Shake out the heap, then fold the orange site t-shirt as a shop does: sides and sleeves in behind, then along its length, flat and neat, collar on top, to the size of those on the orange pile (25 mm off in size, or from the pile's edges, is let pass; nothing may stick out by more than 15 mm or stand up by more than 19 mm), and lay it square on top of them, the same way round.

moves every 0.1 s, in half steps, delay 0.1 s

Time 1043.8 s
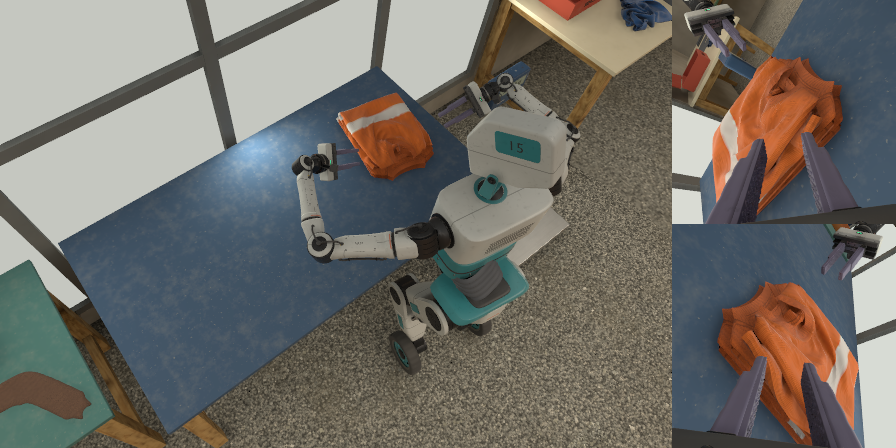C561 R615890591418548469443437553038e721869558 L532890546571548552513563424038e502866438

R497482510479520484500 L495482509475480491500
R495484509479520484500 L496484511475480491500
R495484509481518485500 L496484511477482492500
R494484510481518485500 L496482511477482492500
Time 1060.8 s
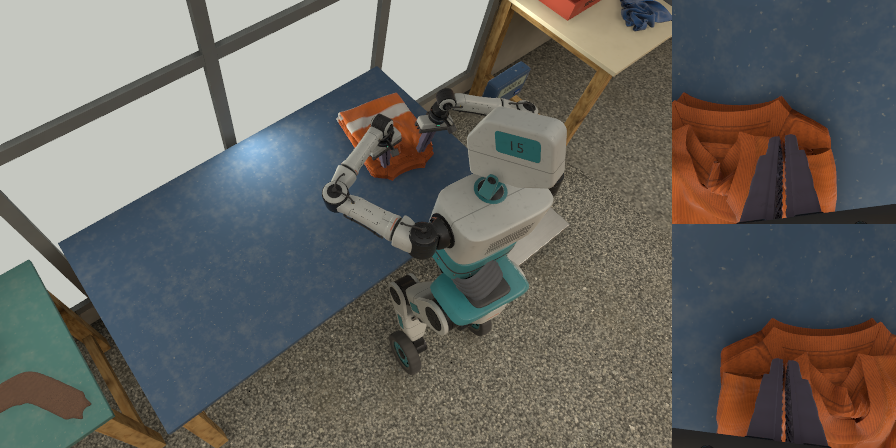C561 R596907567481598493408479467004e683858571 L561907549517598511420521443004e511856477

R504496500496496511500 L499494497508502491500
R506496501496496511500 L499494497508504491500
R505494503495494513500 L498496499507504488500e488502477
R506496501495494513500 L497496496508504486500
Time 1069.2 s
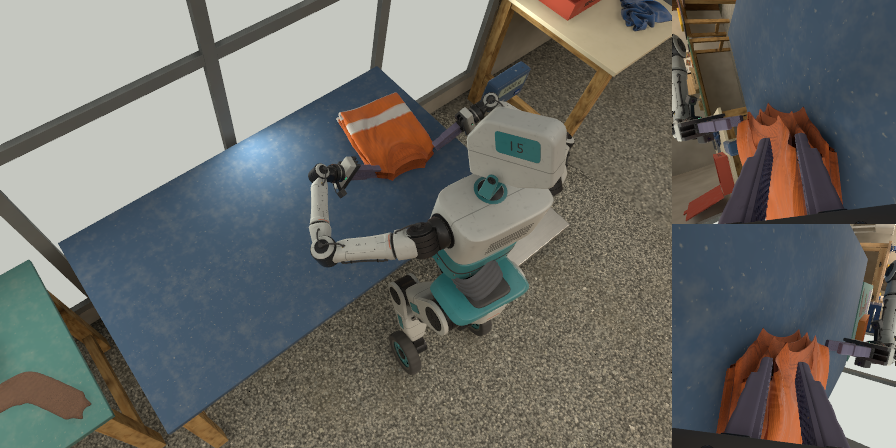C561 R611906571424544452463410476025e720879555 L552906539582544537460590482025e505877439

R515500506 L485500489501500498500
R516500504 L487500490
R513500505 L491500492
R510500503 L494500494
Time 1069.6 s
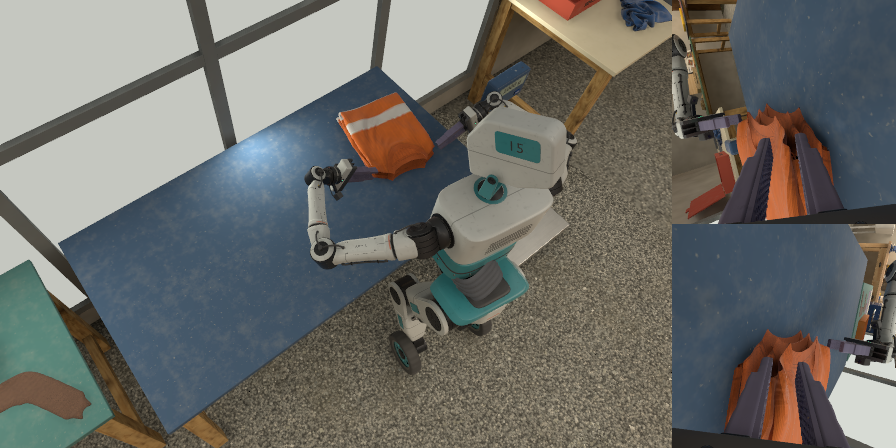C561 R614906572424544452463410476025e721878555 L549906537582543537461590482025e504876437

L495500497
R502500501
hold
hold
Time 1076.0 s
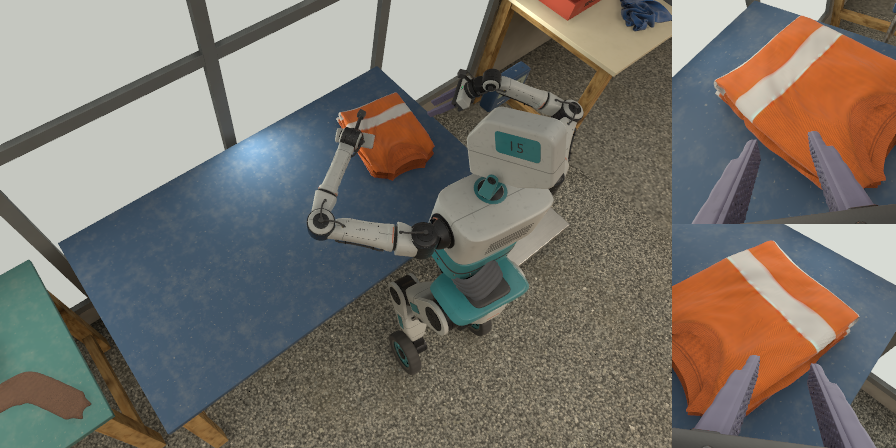C561 R603881596440577522538504592056e715848564 L536881559515577562598496482056e501846449

R494504494497532494505 L509504505494468503505
R495504497497532494500 L507504504494468503500
R497504498499530493503 L508504502495470502503
R496504495498528495500 L508506502493472501500
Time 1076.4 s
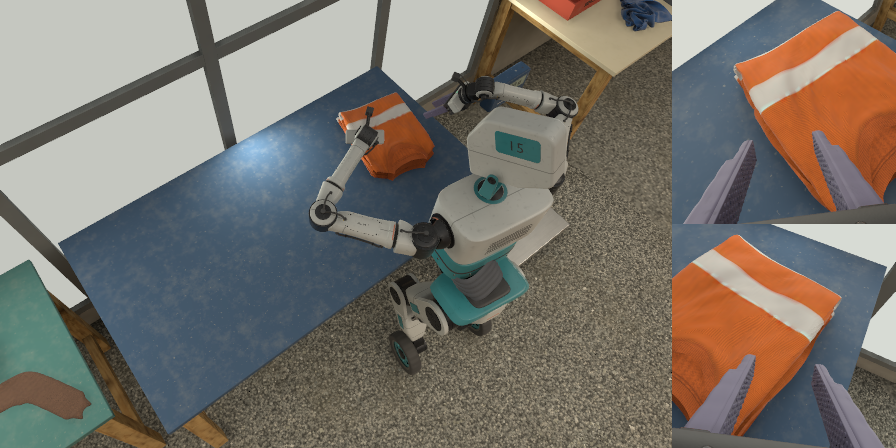C561 R602882595450580534559502581064e709846567 L537882560499580560600498505064e502843455

R496504495498526495503 L506504501493472501503e511480534
R497504496498524495500 L506504501495474502500
R497502496498522495500 L506502501496478503500
R497502496498520495500 L506502501497482501500
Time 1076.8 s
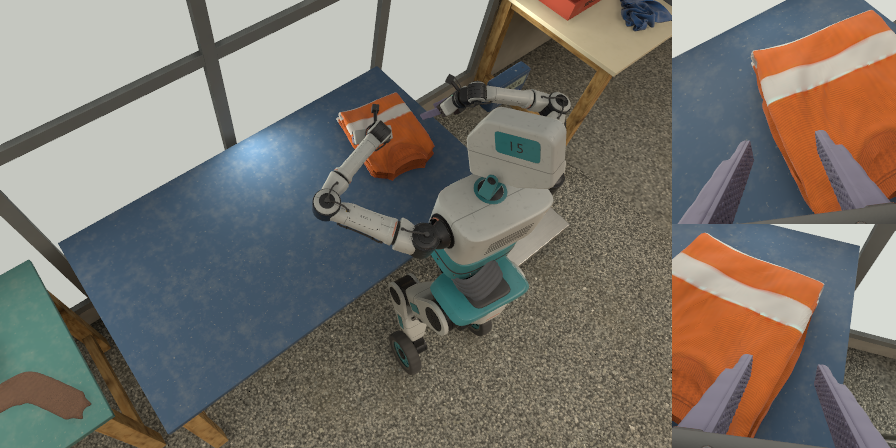C561 R602883594460582541573501568067e702844569 L539883561486582556597500525067e505840463

R497502496499516497500 L504502500497484501500
R499502497500510500500 L503502499497490501500
R500502500500504500503 L502500501500498500503
L500500500500500500500
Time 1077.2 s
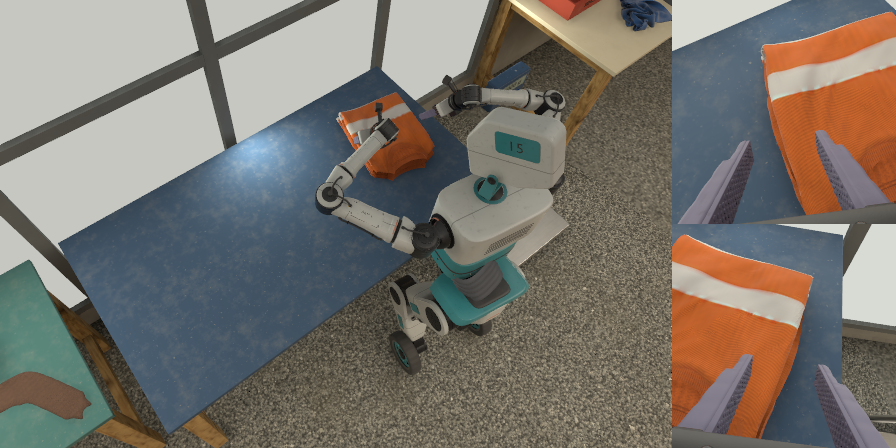C561 R601883594465582544579500562067e698843569 L540883561482583553595500532067e506839466

hold
L500500500
hold
hold
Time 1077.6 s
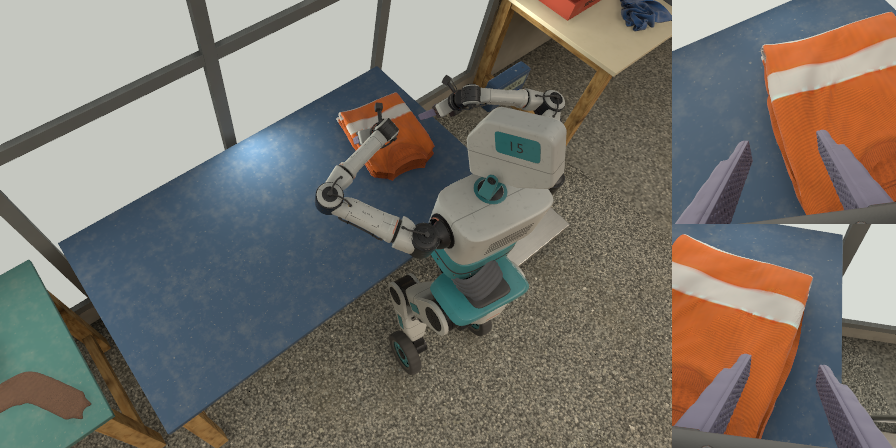C561 R601883594465583544578500562070e698843569 L540883561482583553595500532070e506839466

hold
hold
hold
L500502500
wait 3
R502500505499494497500 L495502502497506501500
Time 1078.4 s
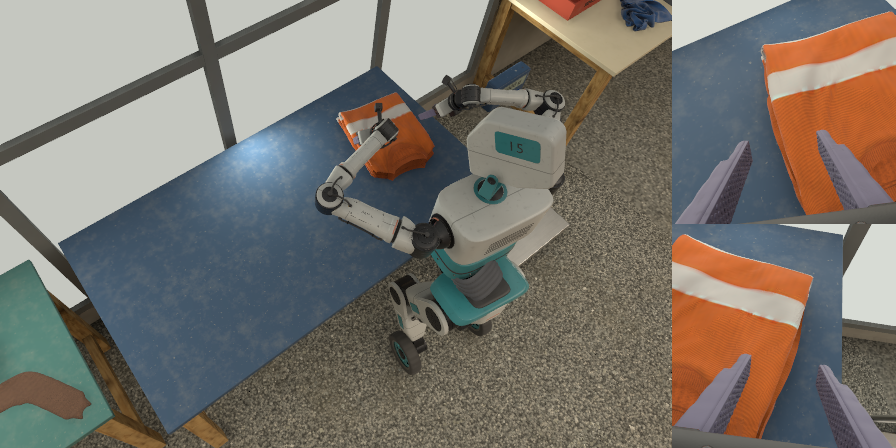C561 R601883594465583544578500562070e698843569 L540883561482583553595500532070e506839466

R503500511497486496497 L489502503496514500500
R503502515497482496500 L486502501496518500500
R503504515498482495500 L486502501496520500500
R504504518498480495500 L485504503495522502500
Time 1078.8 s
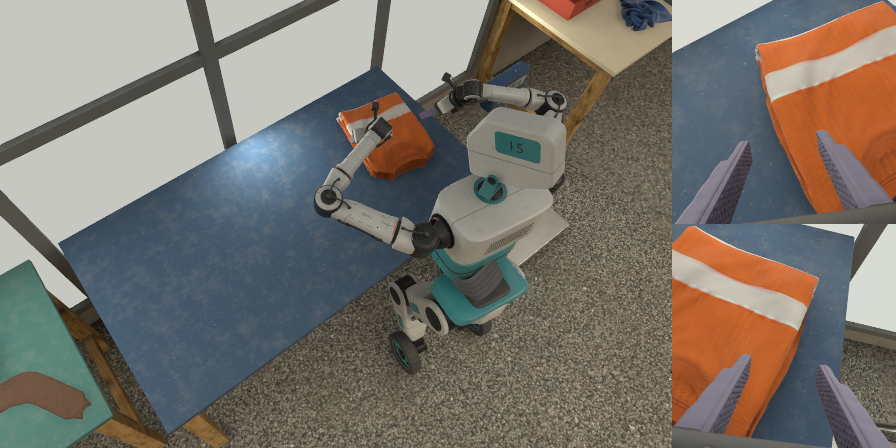C561 R602883597463584539570499571070e700843569 L537884561488585552598501520070e505840463

R505506519498478495500 L484506505495522502497
R503508520498478495497e505498498 L485508503495524502500
R503508520498476495495 L483508502495526502500
R504510518498474495500 L483510502495528502500
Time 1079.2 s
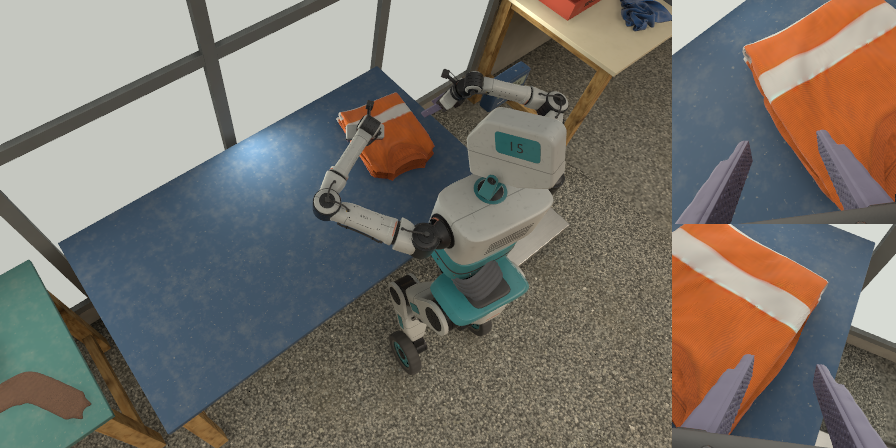C561 R603885601461587531557497582062e701844569 L533885562497587550600503501070e504842461

R504512518497472494500 L483512502492528502500
R504514518498472492500 L484514505492530502500
R502516517498472492496 L486516504492530502500
R500518516498470492500 L485518503492532502500
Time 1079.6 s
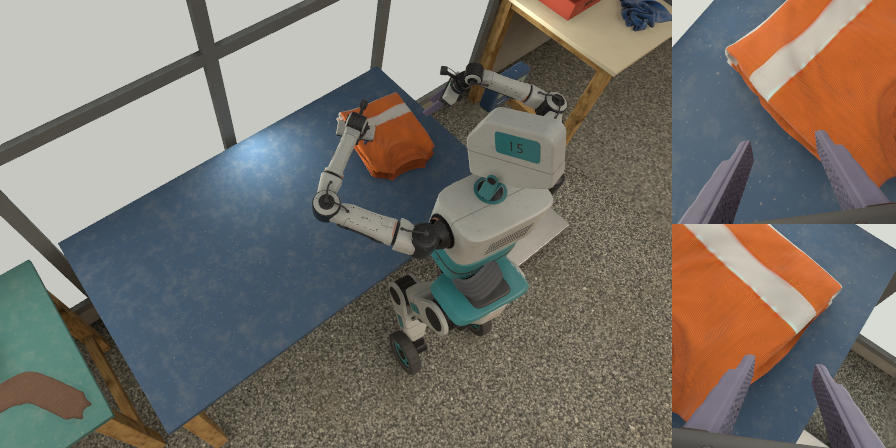C561 R603888605460589520538496592058e700845569 L530888562506590544598504479067e504843462

R502518517498470492500 L486518504494532503500
R501520514498470492500 L488520505494532503497
R502520513497470494495 L489522503492532502500
R502522513498470492500 L489522503492532502500
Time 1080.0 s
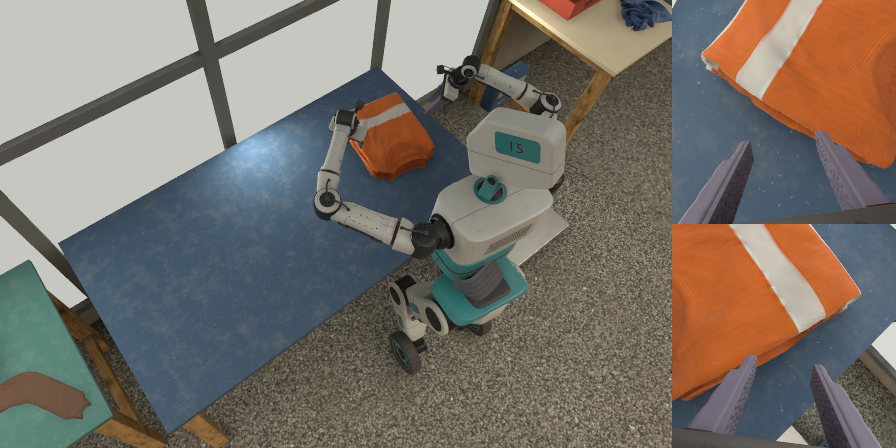C561 R604892609462592509515497599053e695847570 L527893563515592536589504455067e506845466

R500524512498468492500 L491522504492534502496
R500524509498468492500 L494522503492532502500
R500522509499470493497 L494524503492532502500
R499522506499472493500 L495522504492532502500
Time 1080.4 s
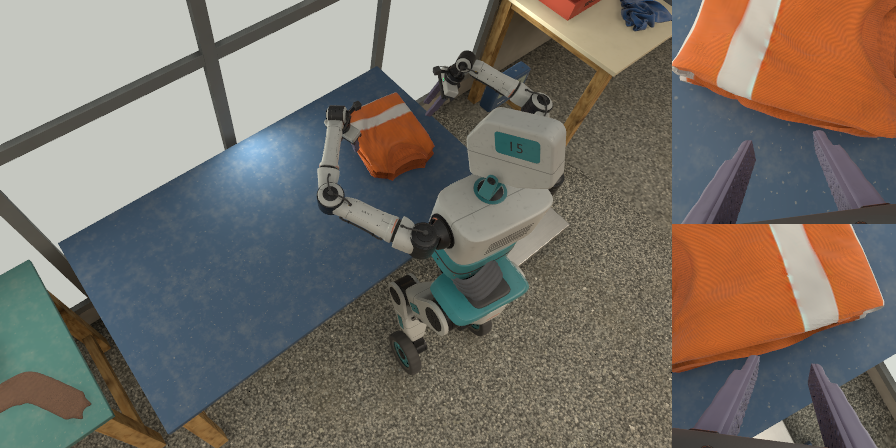C561 R604897611467594498491499600050e688848571 L525898564521594526575501434063e509847473

R500522504498474492500 L495522504494528503500
R499524506499478493500 L497524505495524504500
R497526505502480497500 L497526505497518505500
R497528505502484497500 L499528506498516503500
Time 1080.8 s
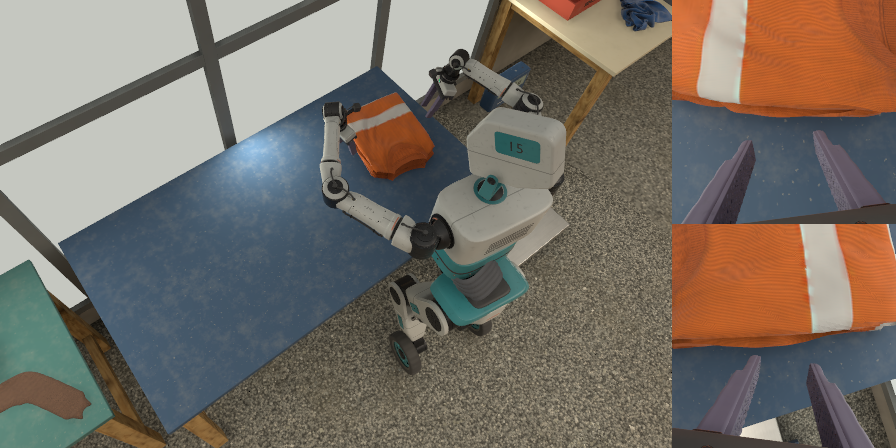C561 R603903612472596492473500596050e681849571 L524903565523596518562500421063e512848479

R496528503502486497500 L501528507498516503500
R496528503502486497500 L499528506498514503500
R496530503502486497500 L501528507498512503500
R495528502502488497500 L502528505498512503500
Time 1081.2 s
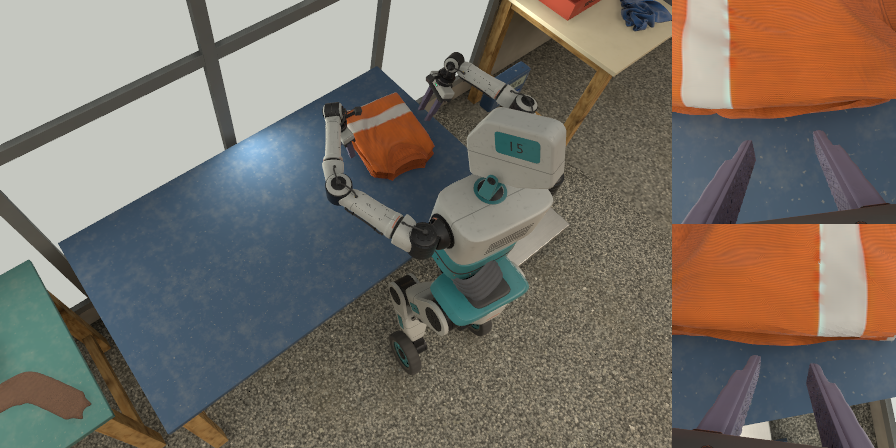C561 R603909612475596490463500593050e676851571 L524909566523596513552500415063e515850483

R496526500502488497500 L502526505498512503500
R496522500502490497500 L503522504498510503500
R496518500501492498500 L504520505499508502500
R497510501 L501512503
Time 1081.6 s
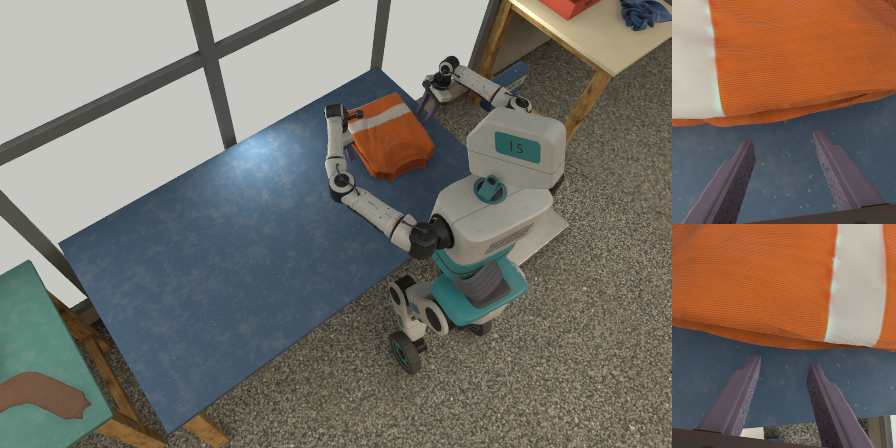C561 R601914612478597489456500590050e673853570 L525914568522597510545499411063e517852486

R500504500500498500500 L500504500502502501500
hold
L500500500500500500500
hold
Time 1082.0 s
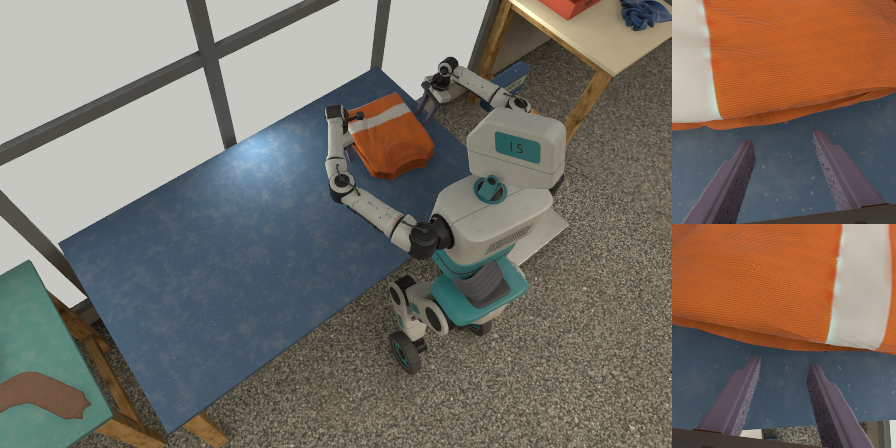C561 R601915612478597489455500589050e672853570 L525915568521597511545500410063e517852486

hold
hold
R498500499 L503498502
R495500497 L505498503
R493498496 L507498504
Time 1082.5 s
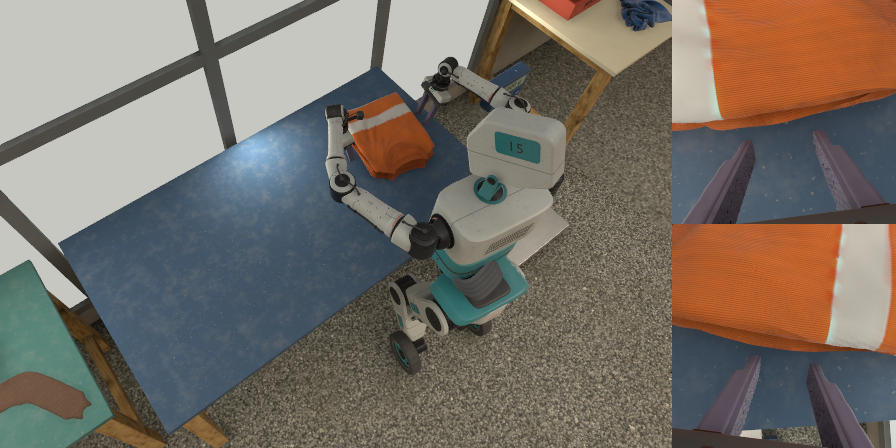C561 R601915612478597489455500589050e672853570 L526915568521597511545500411063e518852486

R493498496 L507498504
R495498497 L507498504
R494500499 L507500504
R492500498 L507500504
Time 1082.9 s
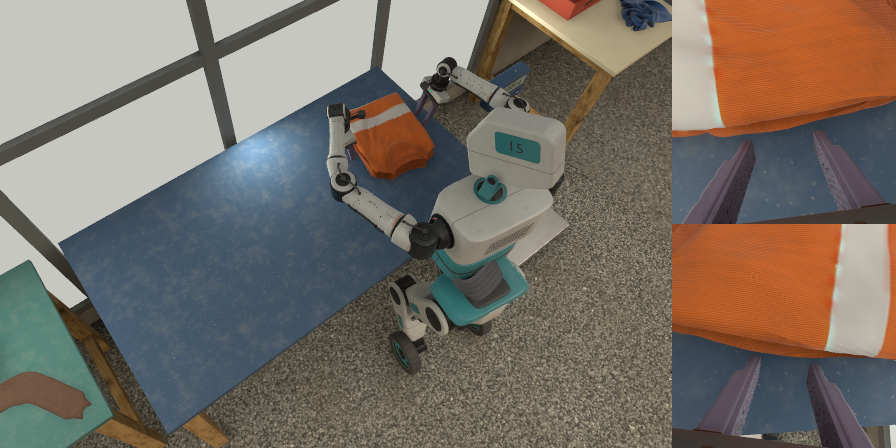C561 R600914612478597489455500589050e671853570 L527914569521597511545500410063e518852487

R493500496 L507498504
R495498497 L505498503
R495498497 L505498503
R495500497 L507500504
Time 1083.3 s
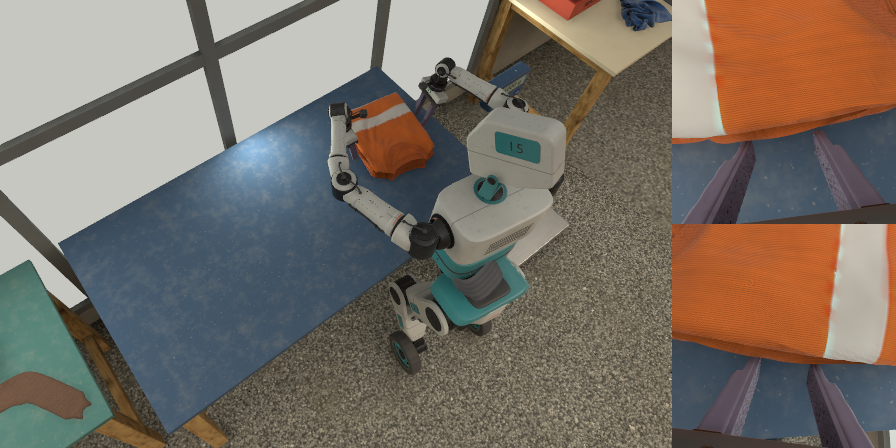C561 R598914611478597489455500589050e670853570 L528914569521597511545500410063e519852487

R495500497 L507500504
R495500497 L507498504
R495498497500502500500 L507498504
R495498497 L507498504500500500497
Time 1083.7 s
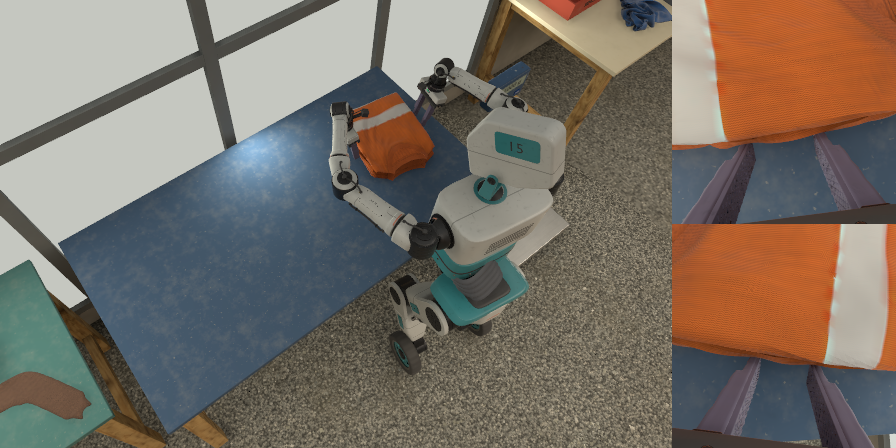C561 R597914610478597489455500590050e670853570 L530914570521597511545500411063e520852488

R493498496 L507500504500500500496
R493500496 L507500504500500500509
R494500499 L505498503
hold
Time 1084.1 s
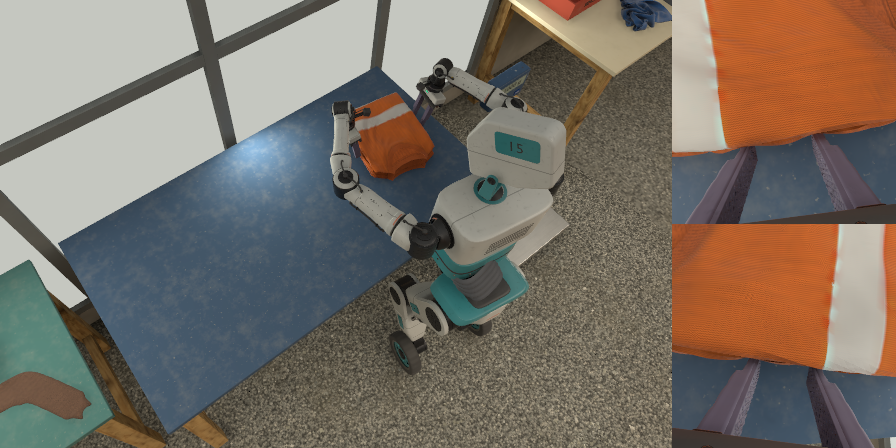C561 R596914610478597489456500590050e669852570 L531914571521597511545500411059e520852489

hold
hold
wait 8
R502500501 L498502499
R504500500 L495502497
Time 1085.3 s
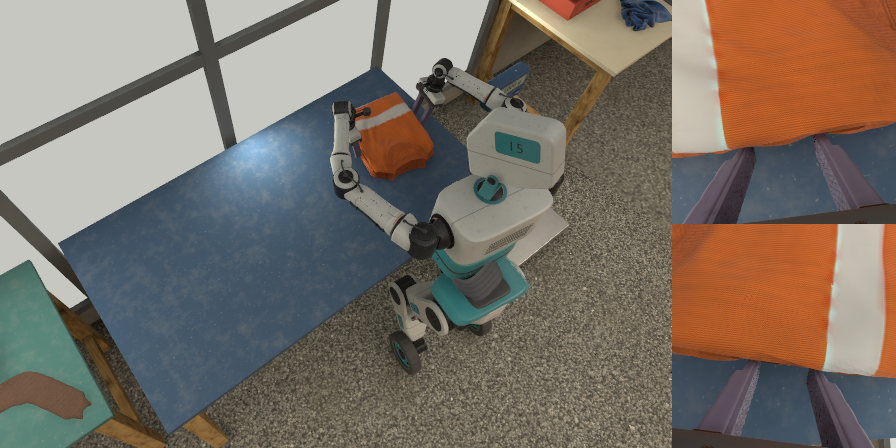C561 R596914610478597489456500590050e669852570 L531914571521597511545500411062e520852489

R506500501 L493500496
R507500504 L493500496
R505500503 L493500496
R505500503 L493500496
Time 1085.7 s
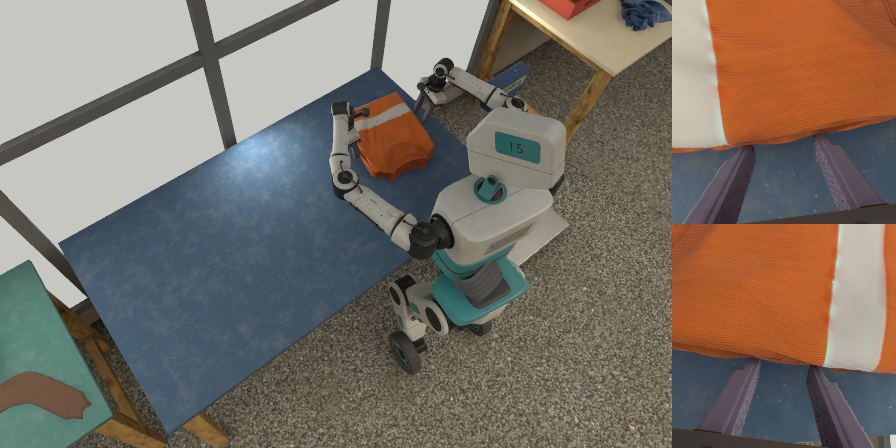C561 R597914610478597489456500590050e670852570 L530914570521597511545500411062e519852488

R505500503 L495500497
R507500504 L495500497
R508500502 L493502496501500498500
R506500501 L493502496
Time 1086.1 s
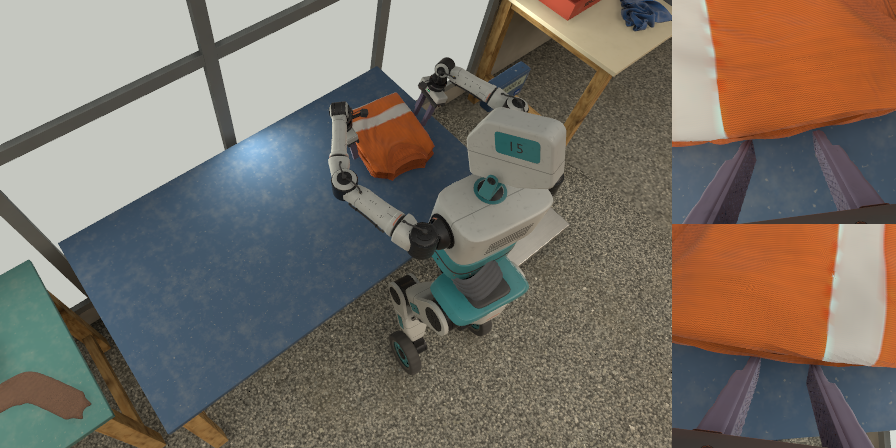C561 R598914611478597489456500590050e671853570 L529914570521597511545500410062e519852487

R505500503 L493500496
R505500503 L493500496
hold
L498500499
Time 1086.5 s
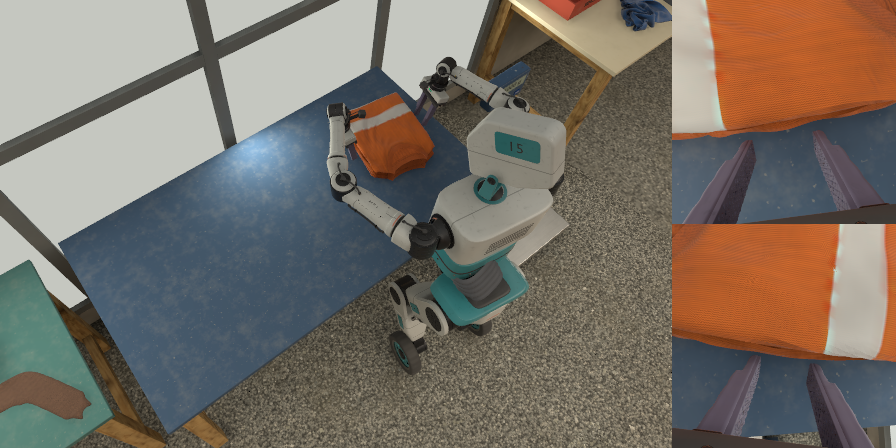C561 R600914611478597489456500590050e672853570 L527914569522597511545500411062e518852486

R500500500
hold
R500500500500498500496
L502500497
R499500502 L505500491
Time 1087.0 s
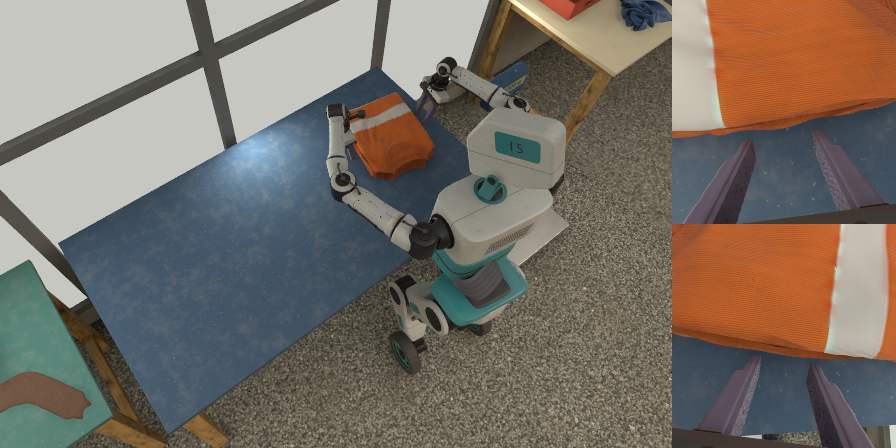C561 R600914611478597489455500589048e671853570 L527914568522597511545500410062e518852486

R499500502500500500496 L504500489500500500497e490490490
R499500502 L504500489e491492488
L503498490
R501502503500500500497 L506500490500500500495
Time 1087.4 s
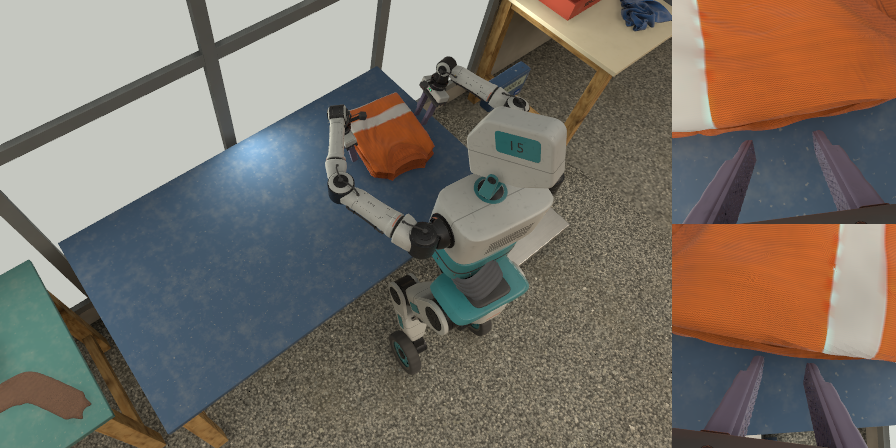C561 R599913612478597489455500589044e671852570 L528914566522597511545500410059e516851483

L506502490
R499500502 L505500491
R497498501500500500497 L505500491
L505500491
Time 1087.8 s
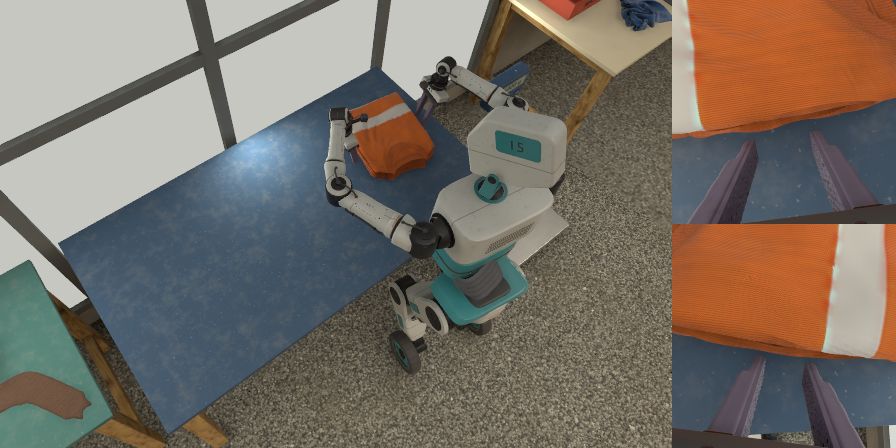C561 R599914612478597489455500589038e670852570 L529914564522597511545500410057e514851481

R499500502500500500497 L505500491499500502497
L506498494
L505498496
L504500497
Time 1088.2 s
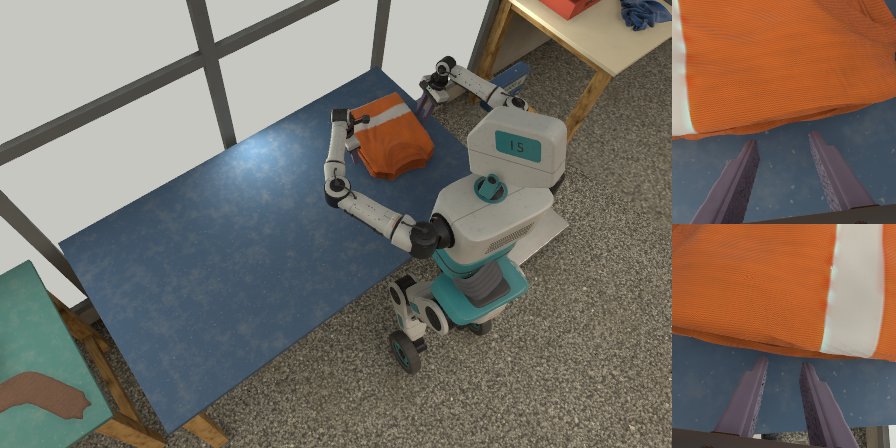C561 R599914612478597489455500589035e670852570 L530914562521597511545500411054e513851480

L503500499
R498500499 L503500502
L505500503
R497500498 L505500503
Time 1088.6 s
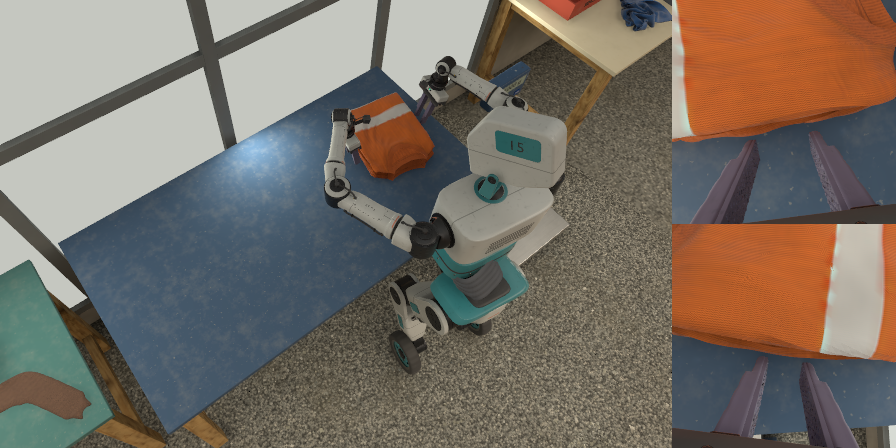C561 R599914612478597489455500589035e670852570 L531914563521597511545500411054e513851480

R495498497 L505500503
R495498497 L505498503
R495498497 L505498503
R495500497 L507500504
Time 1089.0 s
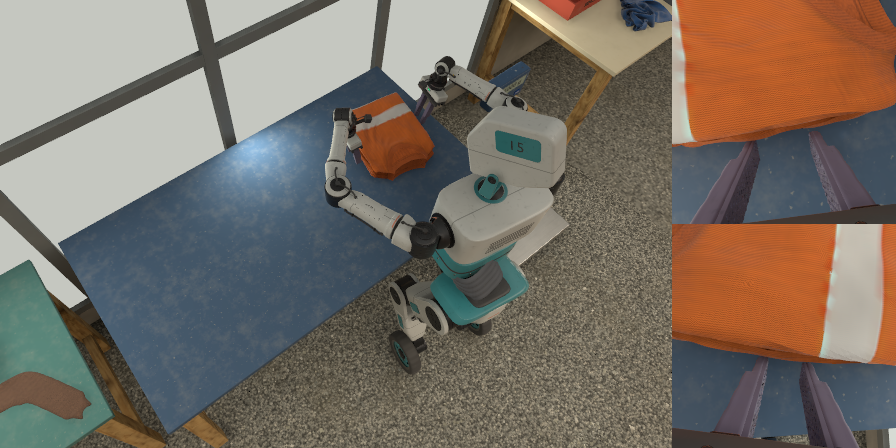C561 R598913612478597489455500589035e669852570 L532913563521597511545500410054e514851481

R495500497500500500497 L507500504
R495500497 L505500503
R495498497 L505500503
R494498499500500500496 L505498503
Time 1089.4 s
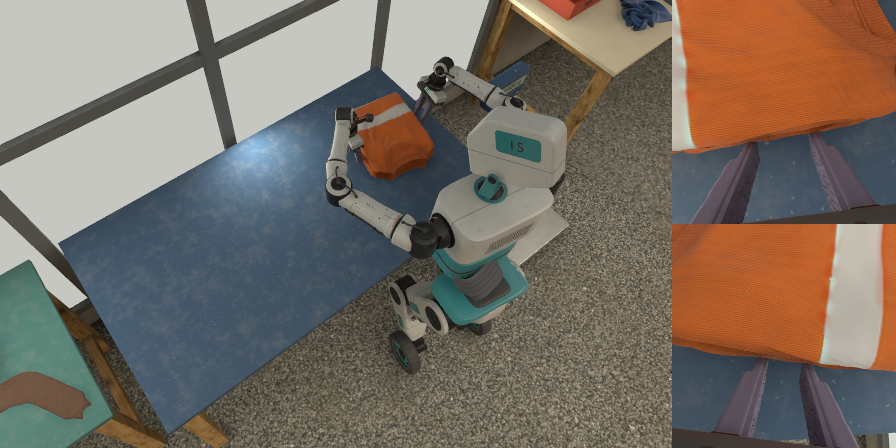C561 R597913611478597489455500589035e668852569 L534913564521597511545500410054e514851482

R495500497500500500509 L505498503
R495500497 L505500503
R495500497 L507500504
R495498497 L505500503
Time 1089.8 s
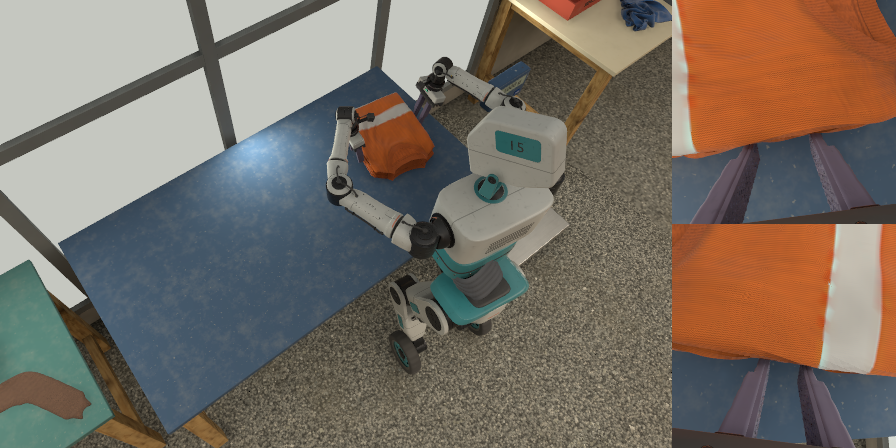C561 R595913610479597489455500589034e667851569 L535913565521597511545500411054e515851483

R495498497 L505498503
R495498497 L505498503
R493498496 L505498503
R493498496 L505498503
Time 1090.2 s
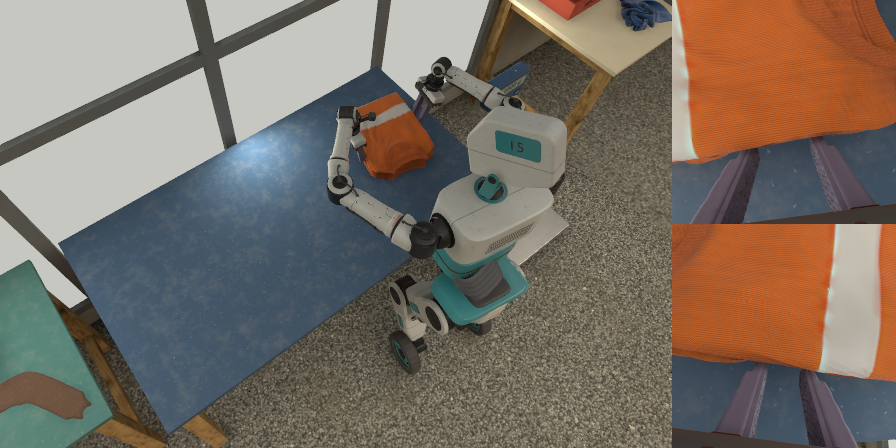C561 R594913610479597489455500589034e666851569 L536913565521597511545500410054e515851483

R495500497
R495500497 L503500502
R495500497 L505500503
R493498496 L505498503
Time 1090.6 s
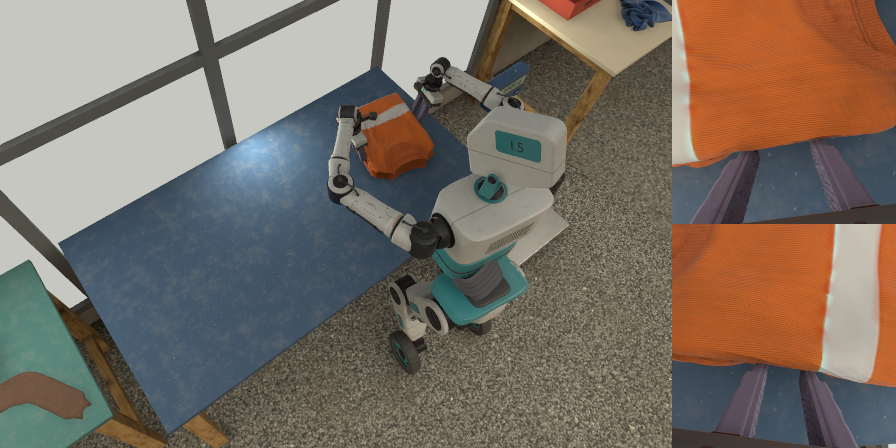C561 R593913609479597489455500589034e666851569 L537913566521597511545500410054e516851484

L505498503
hold
hold
hold
R498500499
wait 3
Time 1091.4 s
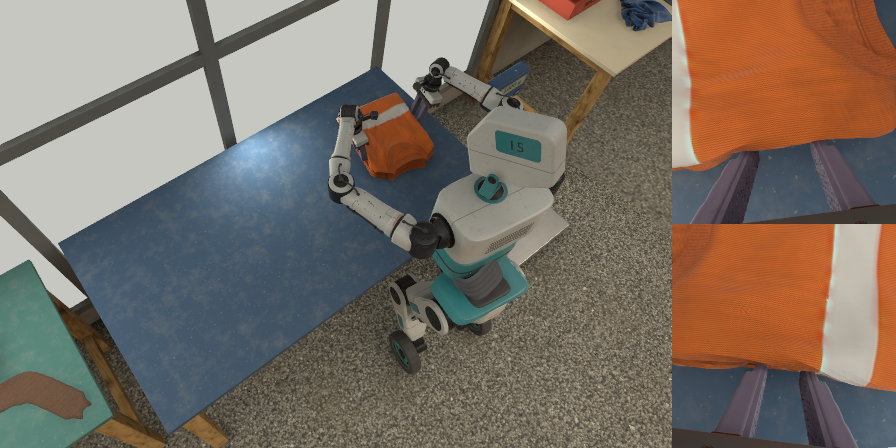C561 R592912609479597489455500589034e665851569 L538912566521597511545500410054e516851484

R503500502 L497500498
R507500504 L493500496
R507500504 L491500495
R507500504 L491502495
R509502505 L491502495
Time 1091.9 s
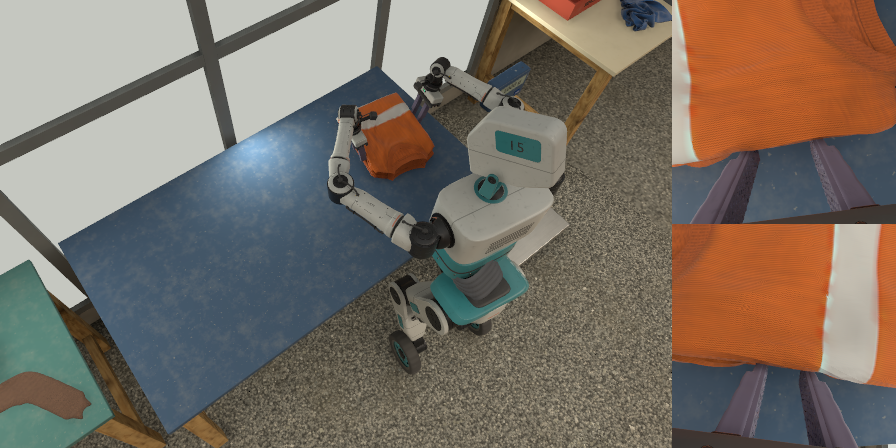C561 R593912609478597489455500589034e666851569 L536912565521597511545500410054e515851483

R509502505 L493500496
R507500504 L493500496
R505500503 L491500495
R507500504500502500500 L491500495499500497500
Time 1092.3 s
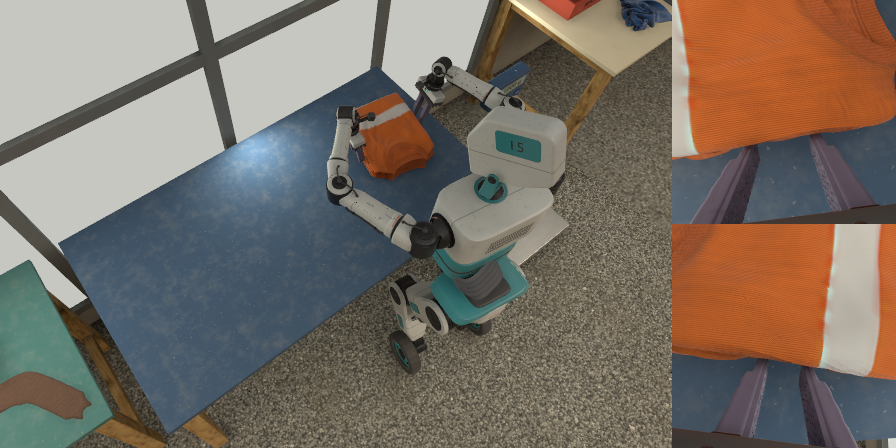C561 R595913610478597489455500589034e667851569 L534913564521597511545500410054e515851482

R507500504 L493500496
R507500504 L493502496
R507502504 L491502495
R509502505 L491500495
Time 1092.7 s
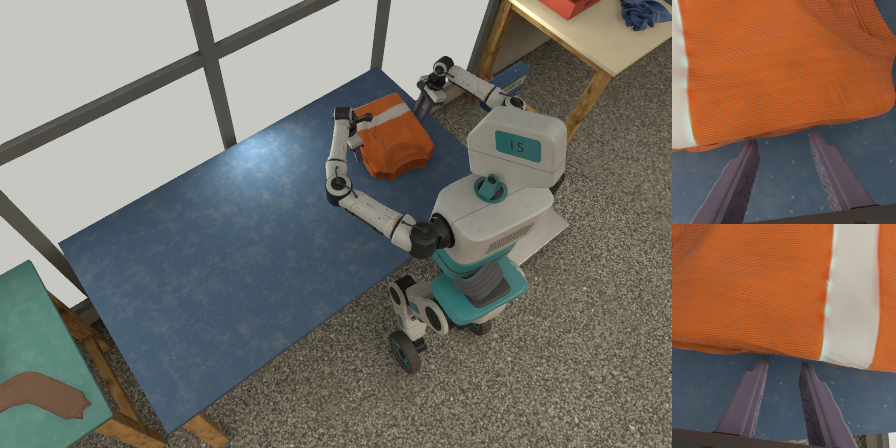C561 R597913611478597489456500590034e668851570 L533913564522597510545499410054e514851481

R509500505 L491500495
R507500504 L493500496
R505500503 L493500496
hold
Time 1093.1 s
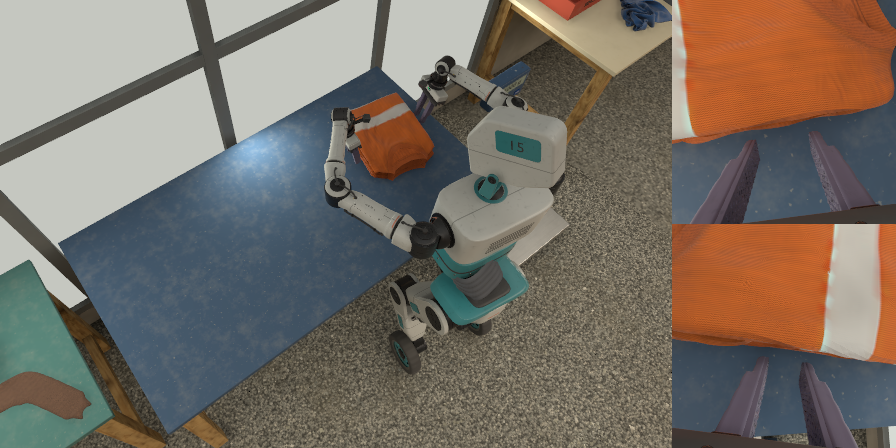C561 R598913612478597489456500590034e669851570 L531913563522597511545500410054e513851480

R502500501
hold
hold
L493500508502500501495
L485500519503500502488
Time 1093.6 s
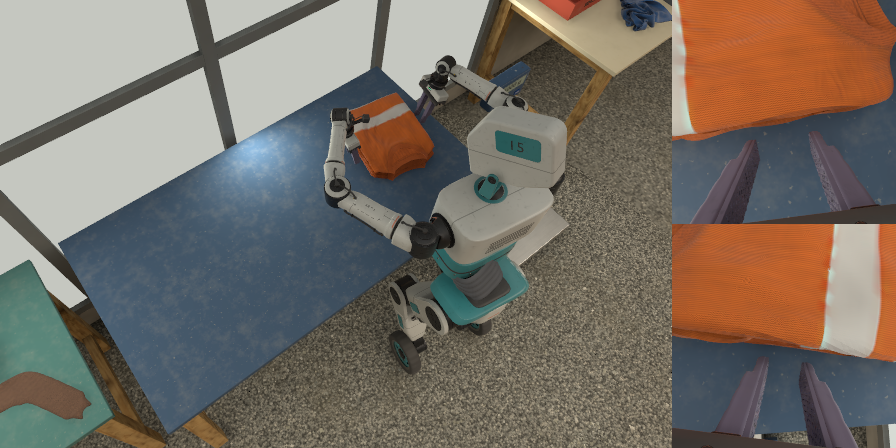C561 R599913612478597489456500590034e669851570 L530913563522597511545500410054e513851481

L479500525505500503500
L479500529508500502480
L479500534508500502500
L479500537508500502494
